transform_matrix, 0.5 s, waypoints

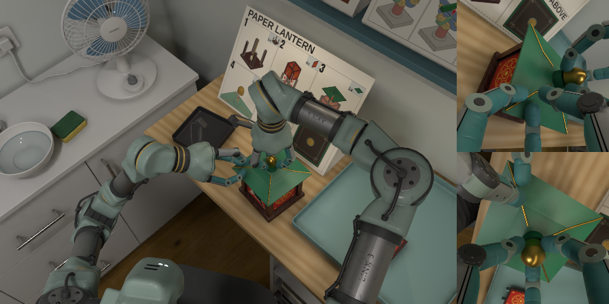R 508 -58 163, 0 0 -100, 77 -64 0, 21, tips 0 -18 146, 17 9 146, -16 9 147. L 496 14 138, 39 -76 -52, 23 -46 86, 14, tips 0 15 146, 13 -7 146, -13 -8 147. Base. Camera -32 -168 1033, 52 21 -83, 26 -96 -8
right matrix: 0.636 0.772 0.001 0.508 0.772 -0.636 0.002 -0.058 0.002 0.000 -1.000 0.163; gripper: 0.021; thumb: 0.000 -0.018 0.146; index: 0.017 0.009 0.146; middle: -0.016 0.009 0.147
left matrix: 0.890 0.229 0.394 0.496 0.455 -0.463 -0.761 0.014 0.008 0.856 -0.516 0.138; gripper: 0.014; thumb: 0.000 0.015 0.146; index: 0.013 -0.007 0.146; middle: -0.013 -0.008 0.147
base: 0.000 0.000 0.000

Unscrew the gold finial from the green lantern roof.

right matrix: 0.284 0.959 0.000 0.508 0.959 -0.284 0.002 -0.058 0.002 0.000 -1.000 0.163; gripper: 0.025; thumb: 0.000 -0.021 0.147; index: 0.018 0.010 0.146; middle: -0.018 0.011 0.147
left matrix: 0.891 0.234 0.390 0.496 0.455 -0.470 -0.757 0.013 0.006 0.851 -0.525 0.132; gripper: 0.027; index: 0.013 -0.007 0.147; middle: -0.021 -0.029 0.150
